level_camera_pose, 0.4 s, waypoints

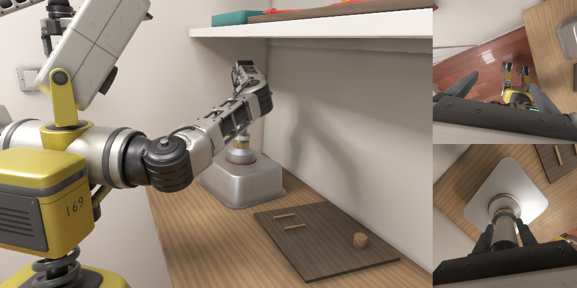R 96 309 1059, 0 100 0, -5 0 -100, 48. L -450 71 955, 0 100 0, 96 0 -26, 110. Base. Camera 1388, 0 33 94, 100 -1 0
R524577515500600500495500400048 L387518489500600500596500474110 B500500500

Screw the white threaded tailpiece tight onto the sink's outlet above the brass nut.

R524577515500600500572500431048
